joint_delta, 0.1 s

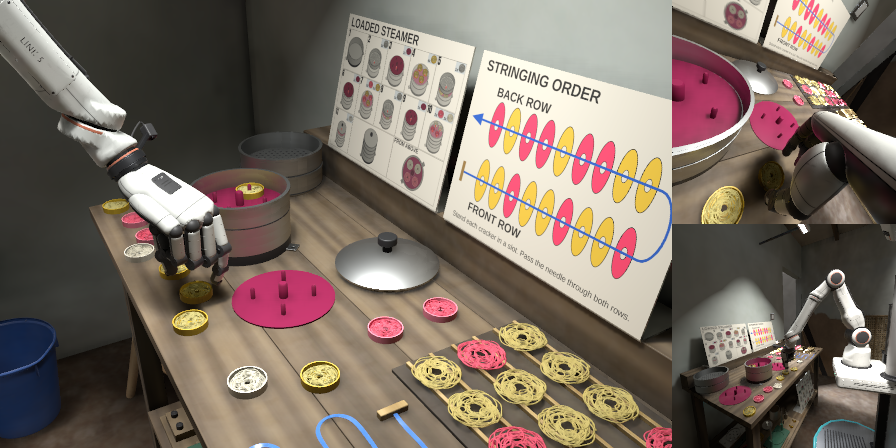R joints -12 18 130 -77 46 117, 533 -28 51, 1 0 -100, 46 -89 0, 43, tips 21 22 177, 21 111 178, 9 62 106, -14 57 94, -31 56 84. Torso joints 527. Base. Camera 97 -898 613, 59 67 -45, 75 -66 -1

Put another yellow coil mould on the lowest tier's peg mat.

R499514499488500515501t500500500i500500500m500500500r500500500l501500500 B500500500
